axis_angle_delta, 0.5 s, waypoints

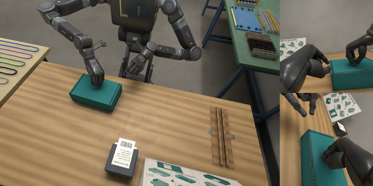R 510 -48 96, 18 0 -98, 59 80 11, 0, tips 14 44 122, 21 50 125, 4 49 125, -12 50 122, -28 53 109. L 438 79 138, 63 -52 -57, -75 -22 -63, 0, tips 15 -36 124, 16 -57 126, 6 -44 75, -10 -40 66, -21 -39 60. Base. Camera 974 277 762, -56 -11 -82, -26 96 5

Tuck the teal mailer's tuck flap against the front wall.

right position: -0.1 -0.2 -0.7; rotation: -0.86 0.49 -0.10 0.6; thumb: 0.2 0.7 -0.3; index: -0.1 -0.6 -0.2; middle: 0.0 -0.2 -0.1; ring: 0.0 0.0 0.0; little: 0.0 0.0 0.0
left position: 0.1 -0.1 0.0; thumb: 0.0 0.0 0.1; index: 0.0 -0.1 0.0; middle: 0.0 0.0 0.0; ring: -0.1 0.0 0.0; little: 0.0 0.0 0.0
base: 0.0 0.0 0.0
